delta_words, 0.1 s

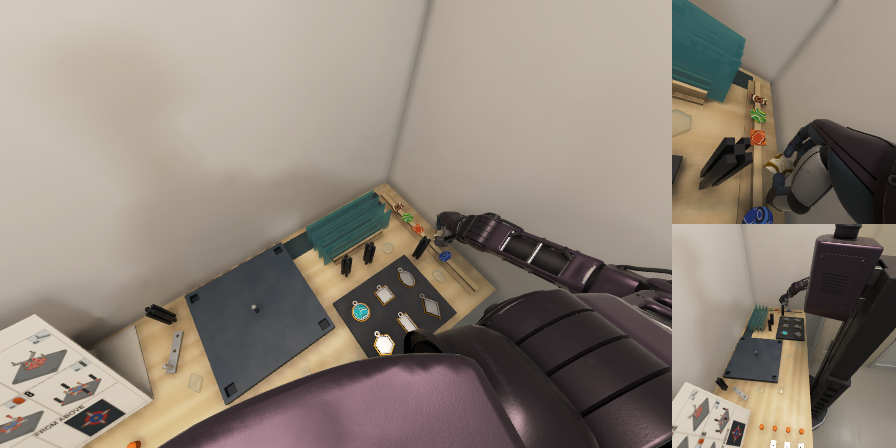R 290 640 365, 0 100 0, 0 0 100, 13, tips 14 21 91, 14 57 91, 5 37 58, -8 34 51, -18 34 46. Base. Camera 1554, 0 85 53, 100 0 0

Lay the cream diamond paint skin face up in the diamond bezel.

R up 52 near 3 ccw 2 close 3t500501499i501498499m500500501r500500500l500500500 B500500500
